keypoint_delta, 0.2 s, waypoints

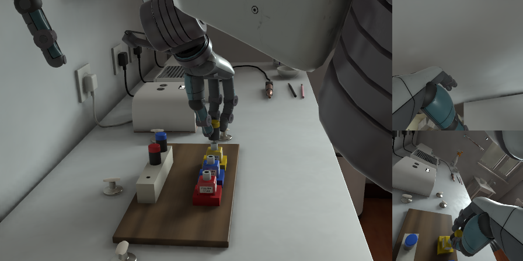R 18 301 827, 3 100 4, 58 -5 81, 12, tips 21 42 153, 34 74 154, 9 76 154. L -244 98 523, 0 100 0, 97 0 23, 119, tips 22 14 152, 30 -130 154, 6 -130 154. Camera 408, -2 35 93, 100 4 0

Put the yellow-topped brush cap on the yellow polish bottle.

R500510500508499509492501491t501515496i499493498m500492497
